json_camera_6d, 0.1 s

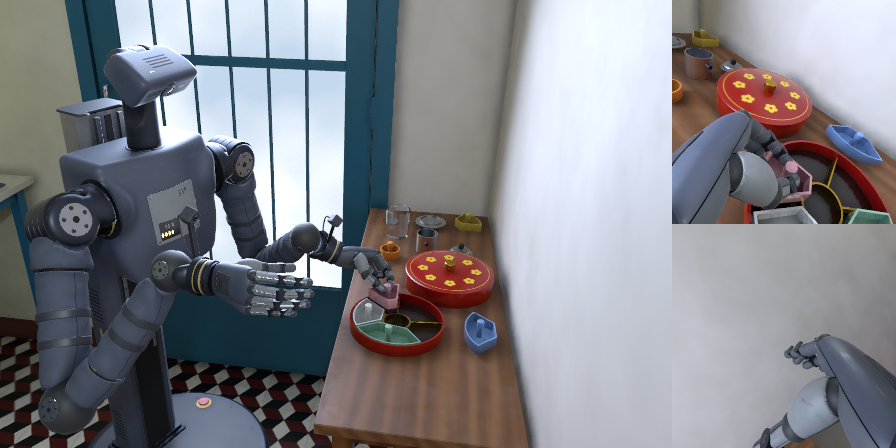R -64 86 949, 96 1 29, 28 17 -94, 96, tips 15 -12 123, 21 106 124, 4 106 125, -13 107 122, -28 104 102. L 119 144 1365, 58 77 -26, -70 30 -65, 4, tips 15 -32 124, 16 -58 125, 7 -45 63, -10 -43 56, -21 -40 52. Camera 786, 1 -90 -43
{"right": {"position": [-0.064, 0.086, 0.949], "rotation": [0.058, -0.985, -0.162, 0.283, 0.172, -0.944], "gripper": 0.096, "thumb": [0.015, -0.012, 0.123], "index": [0.021, 0.106, 0.124], "middle": [0.004, 0.106, 0.125], "ring": [-0.013, 0.107, 0.122], "little": [-0.028, 0.104, 0.102]}, "left": {"position": [0.119, 0.144, 1.365], "rotation": [0.422, -0.557, -0.716, -0.701, 0.301, -0.647], "gripper": 0.004, "thumb": [0.015, -0.032, 0.124], "index": [0.016, -0.058, 0.125], "middle": [0.007, -0.045, 0.063], "ring": [-0.010, -0.043, 0.056], "little": [-0.021, -0.040, 0.052]}}

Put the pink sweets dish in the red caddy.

{"right": {"position": [-0.064, 0.087, 0.949], "rotation": [0.059, -0.985, -0.162, 0.283, 0.172, -0.944], "gripper": 0.096, "thumb": [0.015, -0.012, 0.123], "index": [0.021, 0.106, 0.124], "middle": [0.004, 0.106, 0.125], "ring": [-0.013, 0.107, 0.122], "little": [-0.028, 0.104, 0.102]}, "left": {"position": [0.119, 0.150, 1.368], "rotation": [0.422, -0.557, -0.716, -0.701, 0.300, -0.647], "gripper": 0.000, "thumb": [0.017, -0.043, 0.121], "index": [0.018, -0.047, 0.122], "middle": [0.007, -0.045, 0.063], "ring": [-0.011, -0.044, 0.055], "little": [-0.021, -0.040, 0.053]}}
